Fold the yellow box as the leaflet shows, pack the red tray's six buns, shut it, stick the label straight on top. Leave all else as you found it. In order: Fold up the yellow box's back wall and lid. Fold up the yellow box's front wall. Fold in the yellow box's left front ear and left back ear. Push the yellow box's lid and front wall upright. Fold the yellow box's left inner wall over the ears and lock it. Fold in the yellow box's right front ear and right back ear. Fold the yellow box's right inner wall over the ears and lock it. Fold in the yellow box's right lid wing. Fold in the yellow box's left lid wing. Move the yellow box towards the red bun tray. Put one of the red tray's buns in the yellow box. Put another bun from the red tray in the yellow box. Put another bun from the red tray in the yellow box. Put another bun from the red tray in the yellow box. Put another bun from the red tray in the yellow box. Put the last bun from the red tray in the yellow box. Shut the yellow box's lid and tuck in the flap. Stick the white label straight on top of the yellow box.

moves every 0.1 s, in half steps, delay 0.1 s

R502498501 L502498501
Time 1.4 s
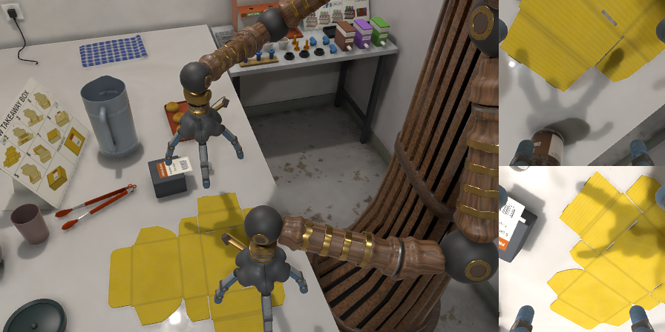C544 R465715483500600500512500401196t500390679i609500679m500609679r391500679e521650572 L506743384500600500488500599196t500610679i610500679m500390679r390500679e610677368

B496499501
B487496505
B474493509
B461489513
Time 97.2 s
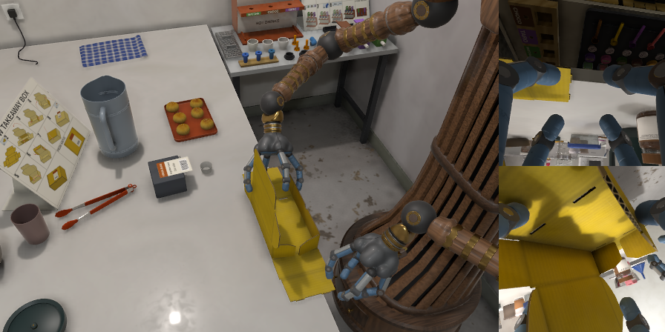C544 R520752487502567426533430437152t500415679i587499679m500586679r413500679e581696622 L565759399444581482579546459071t500545679i545500679m500455679r455500679e678685341

L515562496512478521500e560540537
L490550493512482517500e514520518
L452528484509488509500e471516506
Rt500482497i500500501r501501499 L443490484505494503500
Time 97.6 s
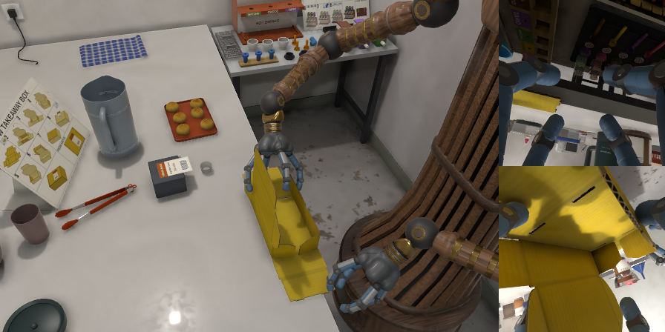C544 R520752487502567426534430437153t500414679i587499679m500586679r413500679e581696622 L564771397436574480576559474071t500545679i545500679m500455679r455500679e689694348

L468448498
Rt500481497 L490422511502498501500
Ri499500500 L498416523504496500500
Rt500481497i498500500 L494422532504496497500
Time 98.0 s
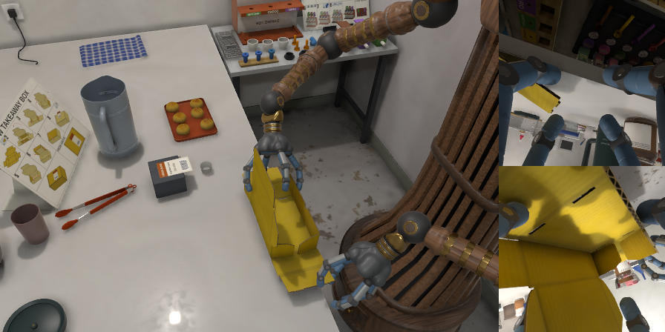C544 R520752487502568427533430436153t500414679i588499679m500586679r412500678e580696622 L558760397436574480577560478071t500545679i545501679m500455679r455500679e683693346

L488428543503496493500i500499499
Ri498501500 L481434553504498486500
Rt500480497i497501500r502502501 L477442562503502479500i500498499
L476456560501506474500
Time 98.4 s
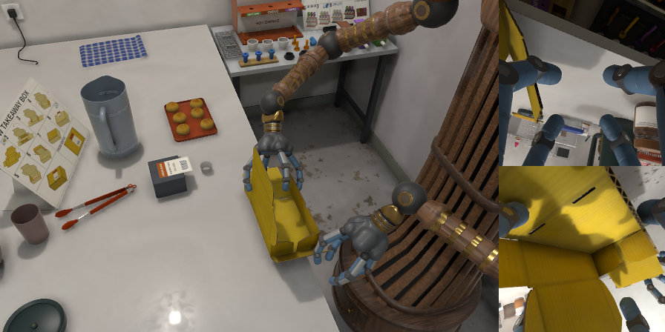C544 R520752487501567426533430437153t500414679i588500679m500586679r412499678e581696623 L555745407443580482582554481071t500545679i545501678m500455679r455500679e671695346

Rr502503501 L475472552500512471500i500497500e381496512
L475482543499516469500
L475484539500516467500
Rt500480496i497500500r503503501 L477490535502514468500
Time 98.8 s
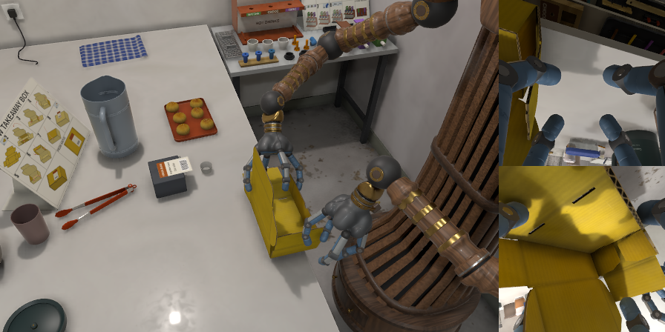C544 R520752487501568426534430437153t500414679i588500679m500586679r412500679e581696623 L550739418461591486590535473071t500545679i545501678m500455679r455500679e646694349

L480496528504516469500
L483500523504516469500i501497501e427470510
L483502521504516469500e421448503
Ri497501501 L480498524504518473500e428446503
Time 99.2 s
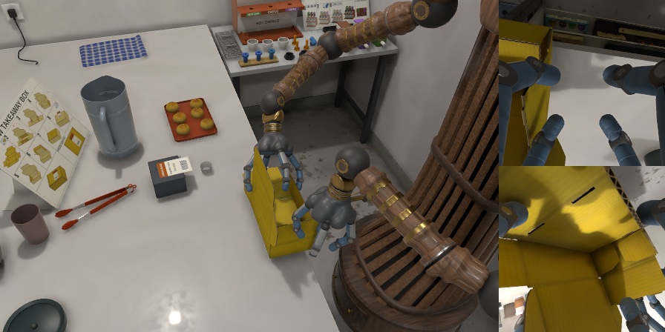C544 R520752487501568426534430437154t500413679i587500679m500586679r413500679e581696623 L546739424483598492592513462071t500545679i545499679m500455679r455500679e627689352

Rr502502500 L476494526504520482500i500499500e439464513
Rt500481497 L478496532502516490500e453484520
L484502539503508495500e461498526
L491504529501502498500m501498501
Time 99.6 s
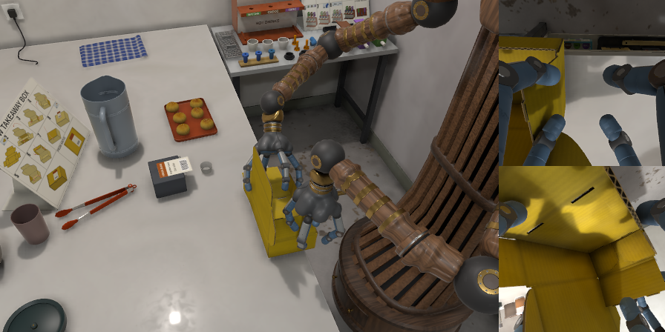C544 R520752487501568427534431436155t500412678i587500679m500586679r412500679e581696623 L542738430495600495587502451070t500545679i545500679m499456678r455500679e614681354

Rt500483498i497501500 L496504514
hold
Rr503503500 Li503497501m500501500
Rt500484498 Li504497501m500501500
L496506509i504496501
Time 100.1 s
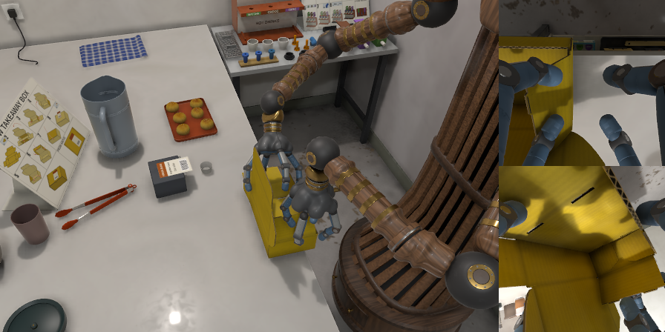C544 R520752487501568427534431436155t500412679i587500679m500586679r412500679e581695623 L541739433496600496587502450072t500545679i543501678m500454679r455500679e610681357

R505512498 L486518524500502500500i505496501
Rt500485498i498501500 L479530530
Rr503502499 L473538525
Rt500485498 L473544514i504496501
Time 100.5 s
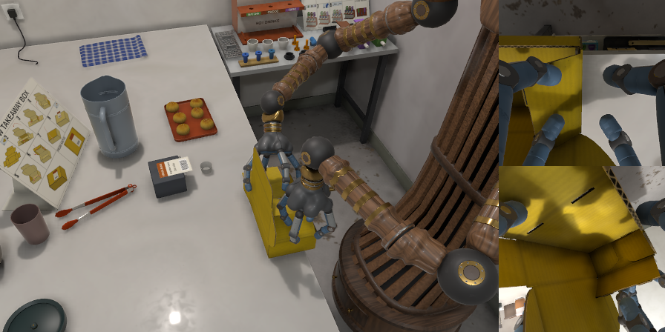C544 R520752487501568427534431436155t500412679i587500679m500586679r412500679e581695623 L538743437496600496586501449071t500545679i545500679m500455679r455500679e607682360

L480548504
Rt500486498r503502500 L487552498
L495556497i502498501e506516505
L499558497i501500501
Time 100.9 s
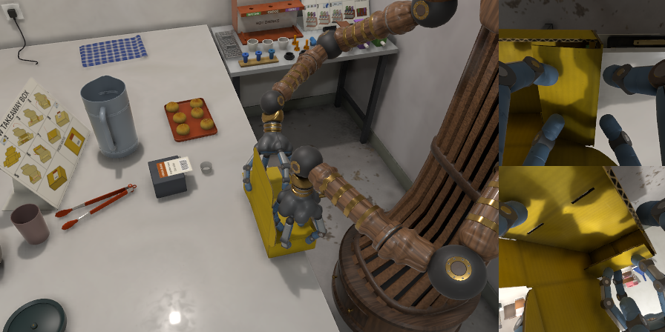C544 R520752487501569427534431436154t500413679i587500679m500586679r413500678e580695623 L533753439496600496586501449071t500545679i547498679m500455679r455500679e605686364

Rr503501501 L502556496i499502500
Rt500486499 L502548496t500499500i497503499m500502500r502500500
L503532495501500503500t500496499i492503498m500507498r506500498
L503516495t500495498i491502497m499509497r508500497
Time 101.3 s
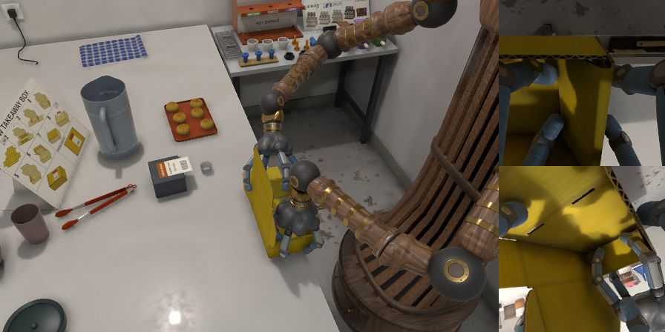C544 R520752487501568427534431436154t500413678i587501679m500586679r413501679e580695623 L533765438496600496586502449071t500545679i547498679m501455679r455500679e607690366

L503508495502500501500t500495499i492501498m500508498r507500498
Ri498499500 L503504493502500501500t500497499
Rt500486498r504500500 L503502493502502501500t500498500
L503500495502502501500t500498500i496500500m501506499r502500500
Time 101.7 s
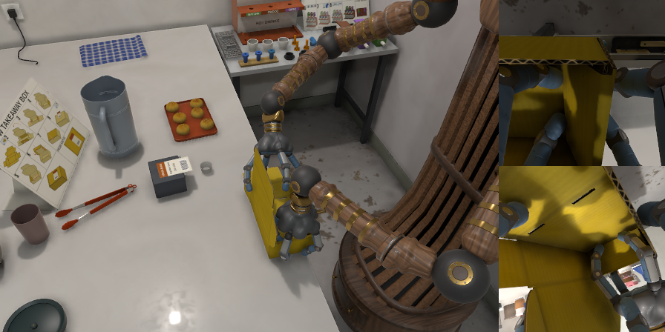C544 R520752487501568427534431436153t500414679i587501679m500586679r413501679e580696623 L533767438495600498586504449060t500540677i541500677m499460678r463500677e610692365

L503500495502500501500r502500500
Rr503499500 L503498495504500502500t500498500i495500500r502500500
L503498495504500502500t500498500i495500499m501507498r502500500
Rr503498500 L503498495504500502500i494500499r502500500
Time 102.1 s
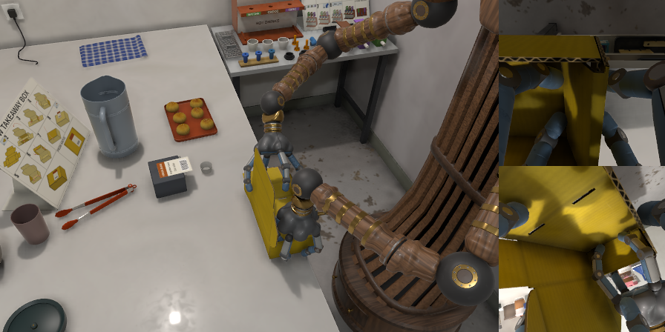C544 R520752487501568427534431436153t500414679i587501679m500586679r413501679e580696623 L533767437494600501586506449057t500538677i540500678m500461678r465500677e612692364

L503498495504500502500t500498500m500508498r502500500
L503496495504500502500i494500499r502500500
Ri498498500 L503496495504500500500t500498500i494500499m500507498r502500500
L503496495504500500500t500498500i494500499m500507498r503500500
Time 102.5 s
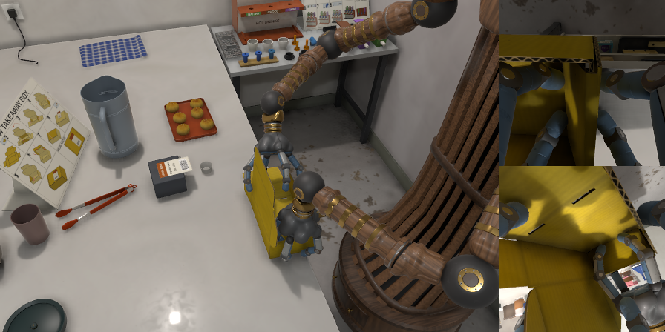C544 R520752487501568427534431436153t500414679i587500679m500586679r413501679e581696623 L533767436493600504586508449053t500535677i538500678m500463678r467500677e614693363

Ri498499501r502498501 L503496495504500502500t500497499i493500498m500508497r504500499
L503496495505500503500t500496499i492500498m500510497r505500499
L503496495505500503500t500496499i491500497m500511496r505500498
L503496495504500502500t500496499i490500497m500512496r506500498
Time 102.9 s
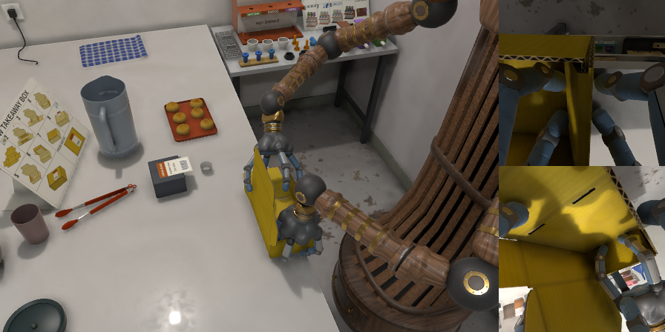C544 R520752487501568426534430437153t500414679i588500679m500586679r413500679e581696623 L533766436492599508586511449047t500532677i535500678m500465678r470500676e617694362

Rt500485498i497499500 L503496495504500502500t500496498i488500495m500513495r507500497
Rr502498500 L502498496500500500500t500495498i487500495m500514494r508500497
L501504498492500498500i486500495m500514494r508500497
L500510500484500497500t500495498i486499494m500515493r509500496
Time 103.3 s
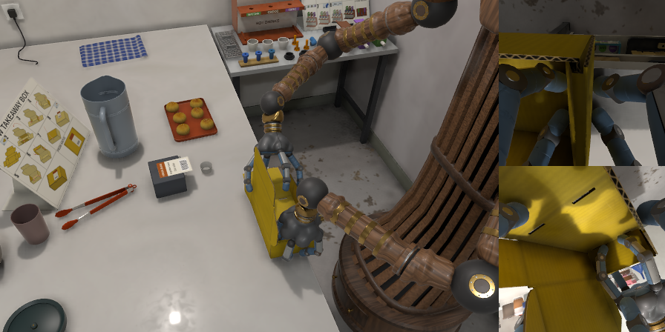C544 R520752487502567426534430437153t500414679i587500679m500586679r413500679e581696623 L533766436492599510585512450042t500529676i534501677m500468678r472500675e618694361

L500516500478500494500t500495498i487498494r510500495e452482522
Rr502499499 L500518500476498495500t500493497i486498495m502516493r513499494e451482523
L502520501479498497500t500492497i489498497m503515494r513499494
L503512499488500497500i488499496m502515494r513499494
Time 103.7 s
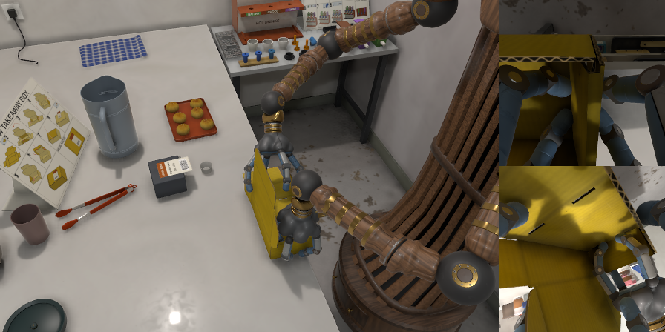C544 R520752487501567426534430437153t500414679i587500679m500586679r413500679e581696622 L533768436495600497586503449036t500528676i527501673m498472675r474501675e610691365

L503494499t500492496i489499496m502514494r514499493
L503486499500500500500t500497498i496500498m500505498r506500497
Lt500502500i502500500m500497500r498500500
Ri497499500 L502494501t500504501i504500500m500495501r496500501
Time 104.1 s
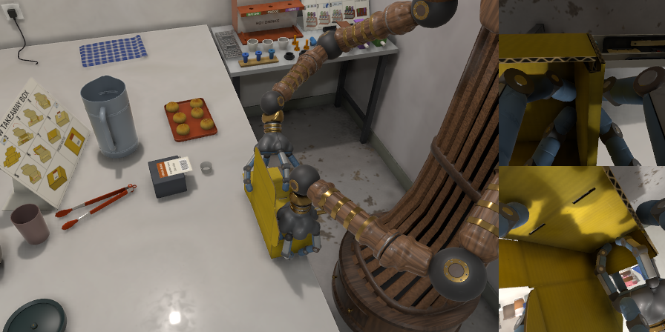C544 R520752487502568427534431436153t500414679i587500679m500586679r414500678e581696623 L533767435496600493586500449026t500524674i522501672m499479673r477500674e608690365

Lt500504501i504500500r496500501
Rr501499501 Lt500504501i503500501m499496501r496500501
Rt500484498 Lt500504500i503501500m499496500r496500500
Rr501500501 Lt500504500i504501500m499495500
